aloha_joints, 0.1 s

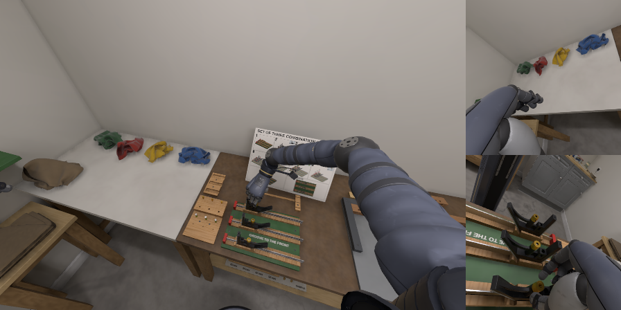R joints 80 32 -126 58 -30 68 53, 502 -222 84, -3 5 -100, -60 80 6, 10, tips 15 29 124, 15 65 125, 7 43 74, -10 40 66, -21 39 60. L joints 102 97 -67 133 91 -86 37, 372 369 479, 0 0 -100, -100 0 0, 96, tips 15 12 123, 21 -106 124, 4 -106 125, -13 -107 122, -28 -104 102. Torso joints 891. Base. Camera 131 -21 747, 72 -17 -68, -24 -97 0
[1.780, 1.690, -1.176, 2.322, 1.581, -1.507, 0.643, 1.00, 0.015, 0.012, 0.123, 0.021, -0.106, 0.124, 0.004, -0.106, 0.125, -0.013, -0.107, 0.122, -0.028, -0.104, 0.102, 1.392, 0.551, -2.206, 1.013, -0.530, 1.189, 0.932, 0.11, 0.015, 0.029, 0.124, 0.015, 0.065, 0.125, 0.007, 0.043, 0.074, -0.010, 0.040, 0.066, -0.021, 0.039, 0.060, 0.891, 0.000, 0.000, 0.000]

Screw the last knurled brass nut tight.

[1.782, 1.688, -1.172, 2.323, 1.584, -1.512, 0.645, 1.00, 0.015, 0.012, 0.123, 0.021, -0.106, 0.124, 0.004, -0.106, 0.125, -0.013, -0.107, 0.122, -0.028, -0.104, 0.102, 1.349, 0.391, -2.172, 0.820, -0.710, 1.476, 0.643, 0.11, 0.015, 0.029, 0.124, 0.015, 0.065, 0.125, 0.006, 0.043, 0.074, -0.010, 0.040, 0.066, -0.021, 0.039, 0.060, 0.890, 0.000, 0.000, 0.000]
